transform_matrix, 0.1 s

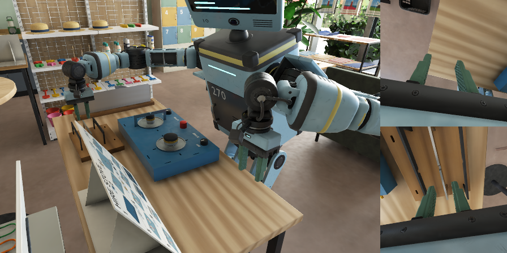R 608 -365 119, 0 1 -100, 100 4 0, 30. L 341 403 216, 0 1 -100, 6 -100 -1, 46. Base. Camera 745 779 614, -46 -76 -46, -86 52 0
right matrix: -0.041 0.999 0.001 0.608 0.999 0.041 0.006 -0.365 0.006 0.002 -1.000 0.119; gripper: 0.030
left matrix: 0.998 0.064 -0.004 0.341 0.064 -0.998 0.011 0.403 -0.003 -0.011 -1.000 0.216; gripper: 0.046
base: 0.000 0.000 0.000

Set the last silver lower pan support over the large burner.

right matrix: -0.041 0.999 0.010 0.609 0.999 0.041 0.004 -0.365 0.004 0.010 -1.000 0.110
left matrix: 0.998 0.064 -0.003 0.340 0.064 -0.998 0.010 0.403 -0.003 -0.011 -1.000 0.216
